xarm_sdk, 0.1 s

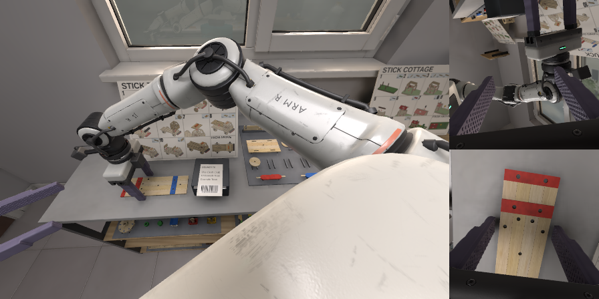R 504 53 15, 0 0 -100, 86 -50 0, 85. L 431 196 183, 0 -100 0, 100 0 0, 89. Base. Head -33 49. Camera 135 -43 497, 55 -36 -75, -55 -84 0
right.set_servo_cartesian([504.3, 52.7, 14.7, -179.8, 0.0, 59.8])
right.set_gripper_position(562)
left.set_servo_cartesian([431.3, 195.7, 182.8, -119.1, 89.7, 150.8])
left.set_gripper_position(588)
base.move(0.0, 0.0, 0.0)
head.move(-33.1, 48.7)

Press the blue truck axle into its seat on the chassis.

right.set_servo_cartesian([503.5, 51.6, 28.3, -179.8, 0.1, 59.8])
left.set_servo_cartesian([431.3, 195.7, 182.8, -118.4, 89.7, 151.5])
